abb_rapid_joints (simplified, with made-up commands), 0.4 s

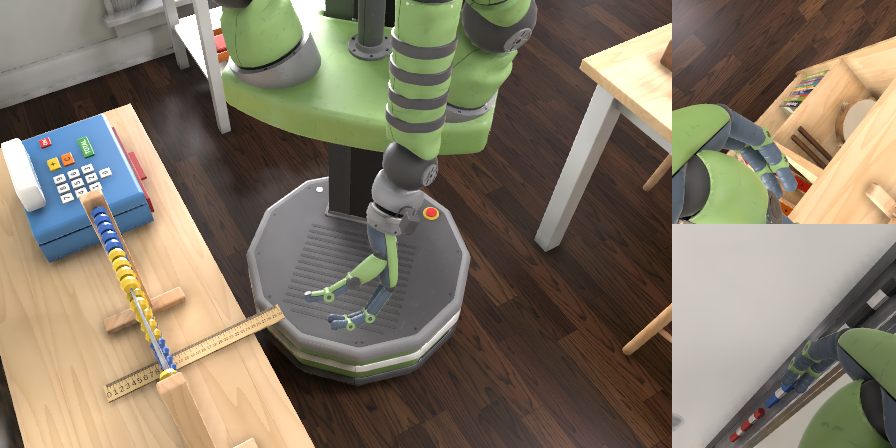R joints 36 -19 -6 129 87 36 -18, 494 -460 510, 78 62 -9, 56 -75 -36, 118, tips 15 -28 141, 23 110 144, 6 110 144. L joints -44 42 -37 139 163 25 -29, 553 77 128, 64 -66 -40, -4 -55 83, 51, tips 15 -8 146, 23 -74 144, 6 -74 143. Torso joints 488. Camera 1024 228 977, -59 -17 -79, -27 96 0
T_ROB_R: MoveAbsJ [36.0,-19.2,-6.4,129.0,86.8,36.3,-18.4], v10, fine, tool0;
T_ROB_R: g_MoveTo 118.1;
T_ROB_R: Set_thumb [15.1,-27.7,140.8];
T_ROB_R: Set_index [23.2,110.2,143.8];
T_ROB_R: Set_middle [6.2,110.4,143.8];
T_ROB_L: MoveAbsJ [-44.2,42.2,-37.2,139.0,163.0,25.4,-28.8], v10, fine, tool0;
T_ROB_L: g_MoveTo 50.5;
T_ROB_L: Set_thumb [15.4,-8.5,146.0];
T_ROB_L: Set_index [23.1,-73.9,143.6];
T_ROB_L: Set_middle [6.5,-74.0,143.4];
Set_torso [488.4];

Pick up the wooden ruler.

T_ROB_R: MoveAbsJ [36.0,-19.2,-6.4,129.0,86.7,36.3,-18.4], v10, fine, tool0;
T_ROB_L: MoveAbsJ [-44.2,49.5,-28.9,136.7,153.5,16.6,1.4], v300, fine, tool0;
T_ROB_L: Set_thumb [15.2,-7.9,145.7];
T_ROB_L: Set_index [23.1,-73.7,143.7];
T_ROB_L: Set_middle [6.5,-74.2,143.5];
